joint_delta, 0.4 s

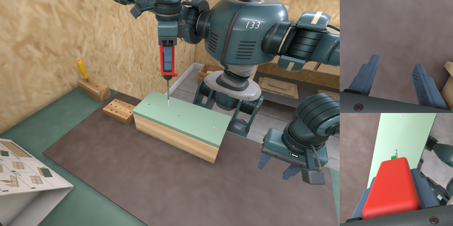R joints 119 29 -90 102 -62 100 128, 387 -84 1192, 0 -3 -100, -79 -61 2, 42. L joints 106 65 -108 113 -85 84 56, 415 298 1008, 0 0 -100, 17 -99 0, 51. Torso joints 434. Base. Camera 750 218 1429, -55 -46 -70, -62 78 -2

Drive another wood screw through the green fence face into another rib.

R493431501477499475541490 L500500500501500500500500 B500500500
